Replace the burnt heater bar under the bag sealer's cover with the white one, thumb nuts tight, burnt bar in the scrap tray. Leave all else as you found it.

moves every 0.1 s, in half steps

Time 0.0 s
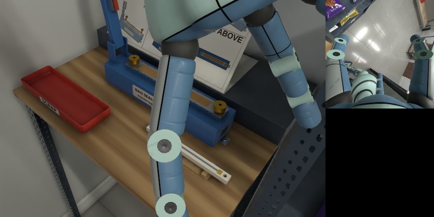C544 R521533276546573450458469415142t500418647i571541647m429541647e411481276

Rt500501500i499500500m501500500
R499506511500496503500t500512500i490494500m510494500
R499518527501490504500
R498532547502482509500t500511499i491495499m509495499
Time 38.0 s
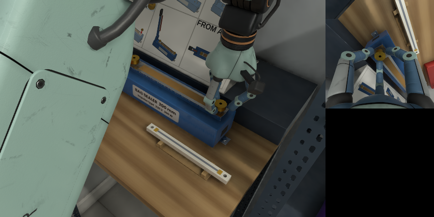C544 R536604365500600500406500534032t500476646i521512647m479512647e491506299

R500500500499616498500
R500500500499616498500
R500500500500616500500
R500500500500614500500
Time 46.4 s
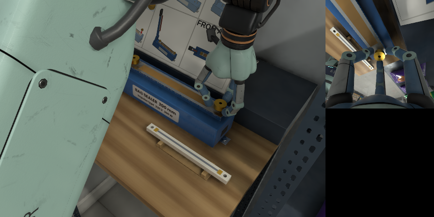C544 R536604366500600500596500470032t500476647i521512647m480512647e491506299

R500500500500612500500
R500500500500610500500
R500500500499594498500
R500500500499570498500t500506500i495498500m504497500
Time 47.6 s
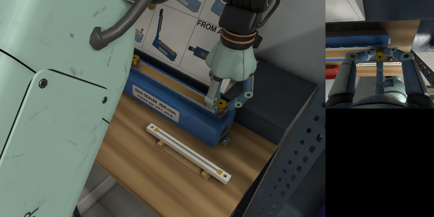C544 R536604366500600500531500405022t500482647i517510647m483510647e491506299

R500500500500474500500
R500500500500446500500
R500498500500416500500
R500498500501396502500t500510496i488493494m512492494
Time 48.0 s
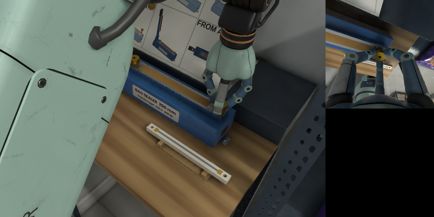C544 R535604366500600500571500430022t500482647i516510647m483510647e491506299

R500500500501388502500t500511495i487492493m514492493
R502500499500386500500i486492493
R500500500500386500500
R500500500498388501500m514492493
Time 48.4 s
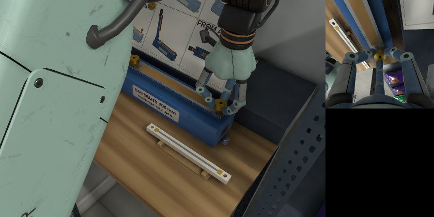C544 R535604365500600500600500508022t500482647i516509646m483510647e491506299

R503500500498386501500
R501500502501386502500
R501498502501386502500
R502498499500386500500
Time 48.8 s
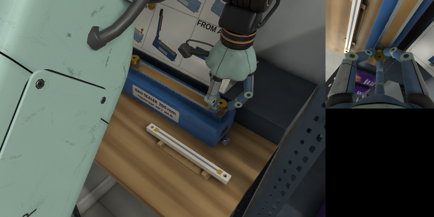C544 R535604365500600500560500580022t500481647i516509646m483510646e491506299

R501500502500386500500
R501500502500386500500
R501500502500386500500
R501500502498386501500
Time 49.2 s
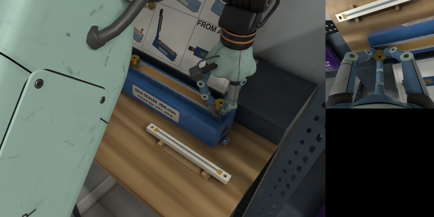C544 R535604365500600500478500598022t500481647i517509646m483510646e491506299

R501500502498386501500
R501500502501386502500
R500498500501386502500i486493493m512491493
R500498500500386500500
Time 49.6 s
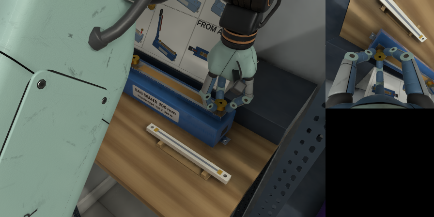C544 R536604365500600500412500547022t500481647i517509647m483510646e491506299

R501500502500388500500
R501500502500386500500
R500500500500386500500
R500500500501390502500
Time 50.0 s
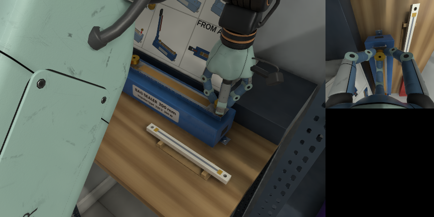C544 R536604365500600500406500465022t500482647i516509647m483509646e491506299

R500500500501408502500
R500500500500430500500
R498496501500460500500
R500494500500486500500
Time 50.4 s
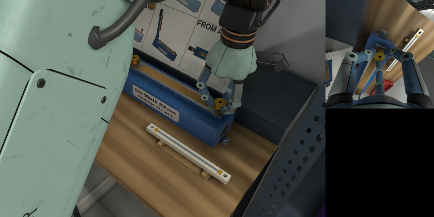C544 R535604366500600500430500428022t500482647i516509647m483509646e491506299

Rt500510496i489494494m512493494
Rt500508497i491495496m509494495
hold
hold
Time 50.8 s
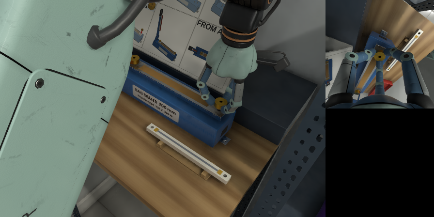C544 R536603365500600500430500428022t500481647i516509647m483509646e491506299

R497482500m510494495
R489468499
R459478495
R428496490
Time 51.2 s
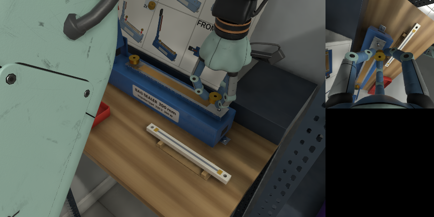C544 R530599365500600500430500428022t500481647i516509647m483509646e488503297

R410506487
R405510487t500509496i490494495m510493495
R405518487t500510495i489493494m512492494
R405526487t500511495i488492493m513492493
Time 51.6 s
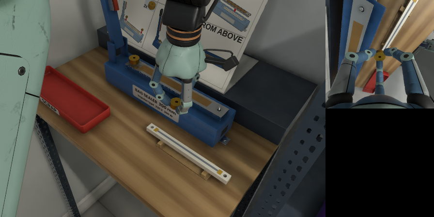C544 R509603362500600500430500428022t500482646i516509646m483509646e479497293

R409534489t500512495i487492493m514491493
R411540489
R414546489
R414548489
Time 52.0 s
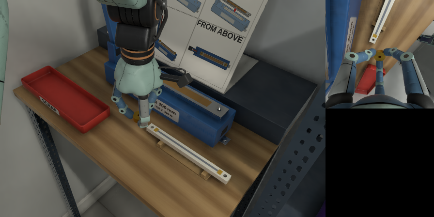C544 R489612360500600500430500429021t500482647i516509646m483509646e473496293

R417550489
R423548490
R438544492
R458536494
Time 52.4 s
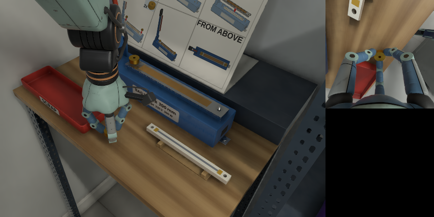C544 R474622359500600500430500429021t500482647i516509646m483509646e468498297

R479528497
R493522498t500509496i490494495m511494495
R500512500t500503499i497498499m504498499
Rt500499500i501501500m499500500
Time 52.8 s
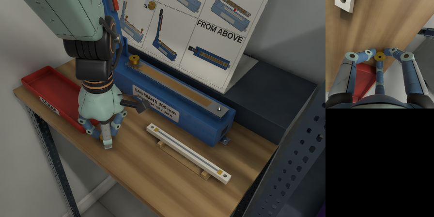C544 R472626359500600500430500429023t500481647i517510647m483510647e468499299

Rt500497500i503501500m497501500
Rt500495500i504502500m495502500
Rt500494500i504502500m495503500
Rt500496500m497502500
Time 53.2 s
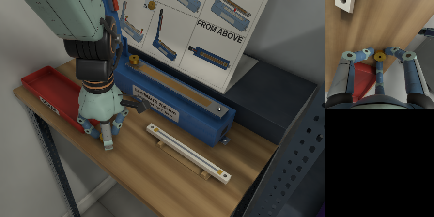C544 R472626359500600500430500429033t500476647i521512647m478512647e468499299

Rm500501500
Rm501500500
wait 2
R500482500
R501466502500506500500t500501500i499500500m501499500
R503464510500526500500
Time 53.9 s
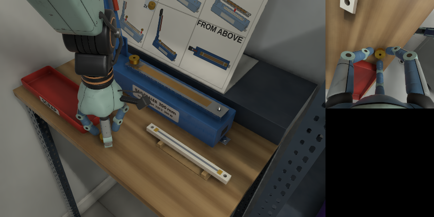C544 R472622359500600500429500430034t500475647i522512647m478513647e468498297

R510470521500550500500
R515472532501574502500
R518470537500592503500
R520468538500598503500
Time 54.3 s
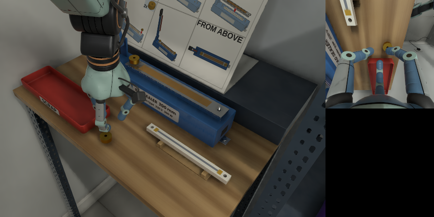C544 R475615365498600501403499475032t500476647i521512647m479512647e469498297

R520468541500600503500
R520470541500602503500
R520470541500600503500
R520470541500600503500
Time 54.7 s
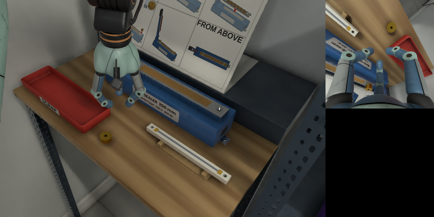C544 R480608374497600502412496548032t500476647i521512647m479512647e470500299

R520472541498600504500
R520474541498600504500
R521476543498602504500
R522482544497600505500
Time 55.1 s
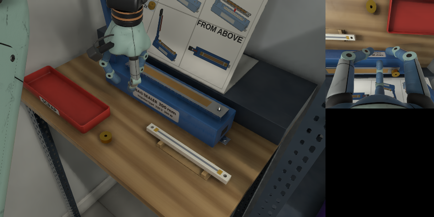C544 R484602383496600503471496595032t500476647i521512647m479512647e472503303

R522486544497594505500
R517492535498574504500
R510496523500550503500
R507496520501538502500
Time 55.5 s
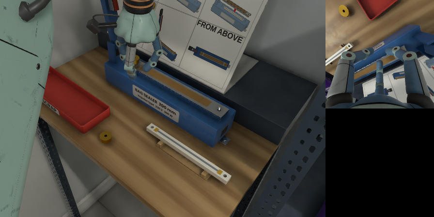C544 R488600390494600504526497597032t500476647i521512647m479512647e474508308

R505496522500536503500
R505496527498534501500
R503498531498534501500
R494500545500530503500
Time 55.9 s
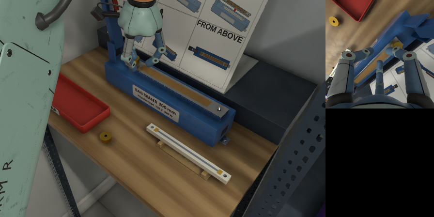C544 R489600396494600505551499586032t500476647i521512647m479512647e475512312

R487500556501522502500
R485502553500512500500
R487502540
R491500521
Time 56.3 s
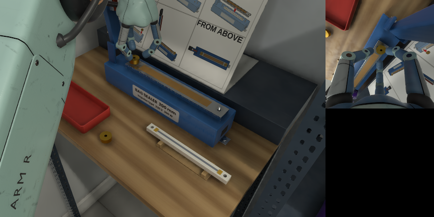C544 R486600407493600505560500580032t500476647i521512647m479512647e475521319

hold
hold
hold
R497512500
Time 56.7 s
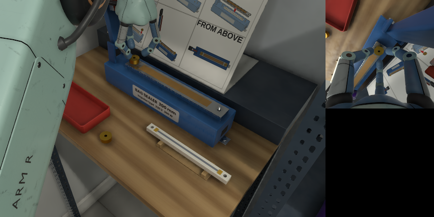C544 R486600407493600506559499580032t500476647i521512647m479512647e475522320

R495524497
R495526497
R499522498t500505500i495497500m504498500
R500514500
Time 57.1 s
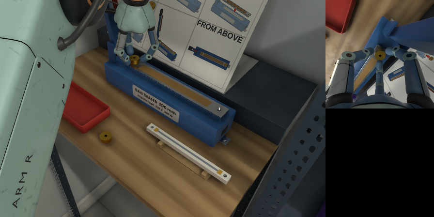C544 R485605407493600506559499580031t500477647i520512647m480512647e474522320

Rt500505500m505498500
Rt500505500m501500500
Rt500504498i494497497m506497497
Rt500511495i485491492m514492492
Rt500516491i477487486m522487486
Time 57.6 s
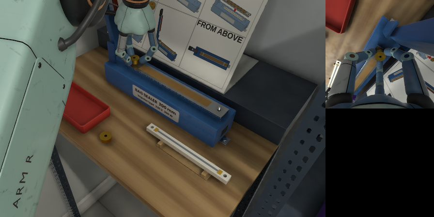C544 R485605407493600506559499580023t500481647i517510647m482510646e474522320

Rt500517491i476487486m523486486
R500500500500498500500t500517491
R500498500502484499500i477488486
R500498500502470499500
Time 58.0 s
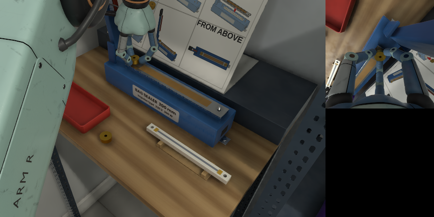C544 R485605407494600506555499583021t500482646i516509646m483510646e474522320

R500498500502466499500
R500498500503464497500
R500498500503464497500i480485487m524490487
R502498499502464499500m525492487
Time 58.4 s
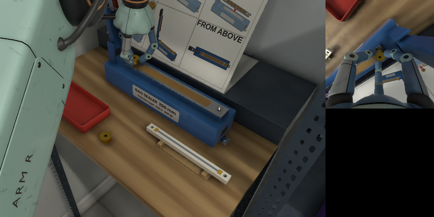C544 R485605407494600506531497595021t500482646i513512646m480506646e474522320

R502498499502462499500i483482487m526494487
R501498502504462499500
R501498502504462499500i484479487m527497487
R501498502503464497500i486478487m528499487
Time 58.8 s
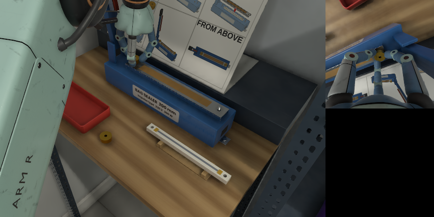C544 R485605407493600506504494600021t500482646i512515646m481503645e474522320

R498498501502462499500i486476486m527501488
R497498500502462499500i486474485m526503488
R497498500503462497500
R496498501503462497500t499517491i488470485m526505489
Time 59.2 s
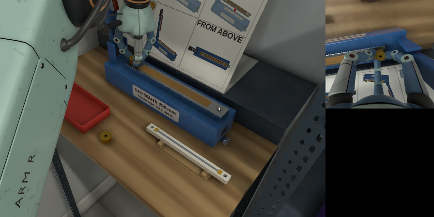C544 R486605407494600505477493597020t500482646i512516646m483502645e474523320

R496498501504462499500
R494498500503462500500t499517491i488469485m526507489
R496498498502460499500
R492500497502458499500t499517491i482475484m521499490
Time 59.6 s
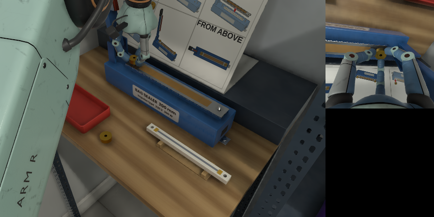C544 R487605408493600506450492586022t500482646i521508647m489512645e475523320

R490500495505438496500t499517491i478479483m517494491
R493498498507416496500i475494487m512485492
R489498499506404498500t500515492i486511499m513480489
R490500498505404496500i485510498m513479489
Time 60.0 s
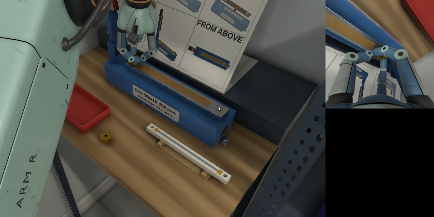C544 R486605407493600506411491545018t500484645i510488637m490517645e475522320

R490500498506404495500
R492500497506402495500m517480487
R492502497505402496500
R492502497505404496500t500516492i484509496m518481487
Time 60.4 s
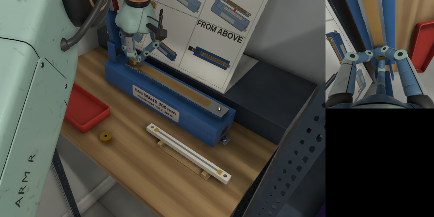C544 R486605408494600506403495475018t500484645i510488638m487514646e474523320

R493502495506402495500
R493502495506404495500m518480486
R495502494505416496500
R496502495503432497500t500512494i488504496m514485490
